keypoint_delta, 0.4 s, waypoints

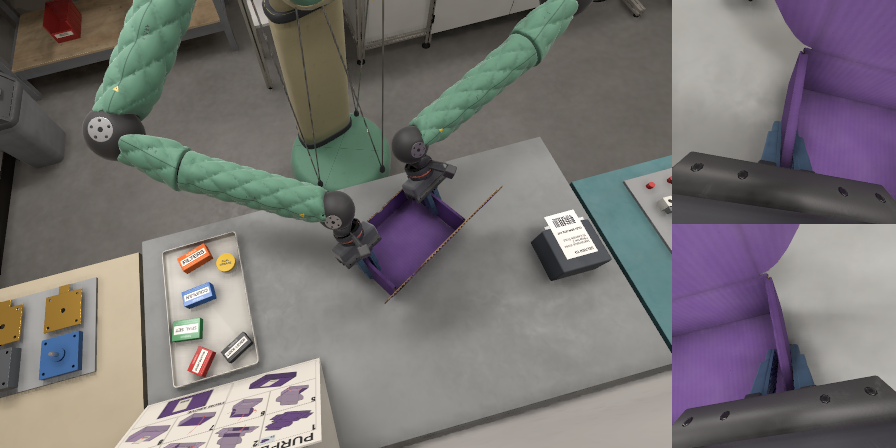R 18 921 283, 38 82 -42, -73 -1 -68, 19. L 196 923 453, 38 83 -41, -73 0 -68, 9. Base. Camera 1802, -7 91 41, 100 8 0

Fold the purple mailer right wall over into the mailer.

R499514498494499493508500506 L501507502504497499498497493 B500500500
